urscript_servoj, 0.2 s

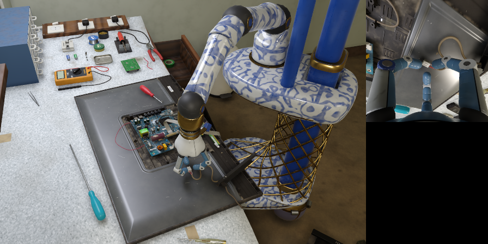R joints -80 66 12 54 -12 61 -48, 109 618 797, 0 0 -100, -76 65 0, 24, tips 0 -20 133, 17 10 133, -17 10 133. Torso joints 509. Camera -225 1312 1634, 35 -68 -64, -88 -47 1
servoj([-1.4002, 1.1500, 0.2064, 0.9427, -0.2144, 1.0715, -0.8458])
rq_move(212)
set_thumb([0.000, -0.020, 0.133])
set_index([0.017, 0.010, 0.133])
set_middle([-0.017, 0.010, 0.133])
set_torso([0.509])

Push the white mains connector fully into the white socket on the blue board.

servoj([-1.4024, 1.1659, 0.2060, 0.9377, -0.2169, 1.0600, -0.8464])
set_index([0.018, 0.010, 0.133])
set_middle([-0.018, 0.010, 0.133])
